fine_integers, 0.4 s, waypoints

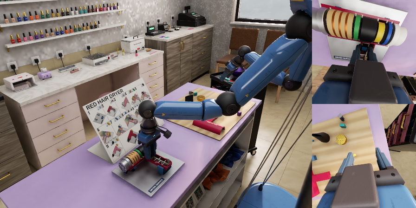R 533 -255 158, 50 -5 -87, -9 -100 0, 68. L 495 580 74, 0 0 -100, 0 -100 0, 25. Base. Camera -43 1165 730, 57 -68 -46, -78 -63 -4
53308,-25531,15845,30096,-1379,8030,6772,49519,58036,7403,-31399,0,-16,2468,0,0,0

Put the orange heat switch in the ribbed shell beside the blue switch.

53202,-25581,15832,30141,-1436,8016,6772,49519,58036,8003,-31360,-44,-67,2468,-8,-6,1
